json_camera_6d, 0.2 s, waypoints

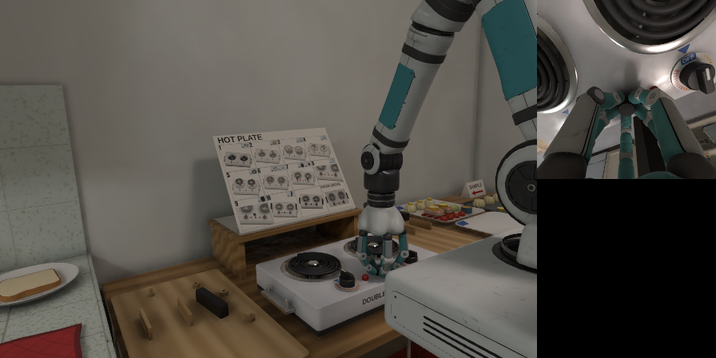R 258 203 827, 5 98 18, 60 11 -79, 22, tips 0 -18 146, 18 -6 147, 11 16 146, -12 15 147, -18 -6 146. Base. Camera 446, -5 -98 -18
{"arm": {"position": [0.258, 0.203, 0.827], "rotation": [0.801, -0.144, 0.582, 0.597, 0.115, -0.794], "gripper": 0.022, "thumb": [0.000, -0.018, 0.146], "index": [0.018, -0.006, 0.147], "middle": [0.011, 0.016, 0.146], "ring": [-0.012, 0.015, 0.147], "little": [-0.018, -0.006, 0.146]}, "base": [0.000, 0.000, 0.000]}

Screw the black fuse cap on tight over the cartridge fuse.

{"arm": {"position": [0.258, 0.203, 0.828], "rotation": [0.808, -0.143, 0.571, 0.587, 0.113, -0.802], "gripper": 0.016, "thumb": [0.000, -0.018, 0.146], "index": [0.017, -0.005, 0.146], "middle": [0.011, 0.014, 0.146], "ring": [-0.011, 0.013, 0.147], "little": [-0.017, -0.005, 0.146]}, "base": [0.000, 0.000, 0.000]}
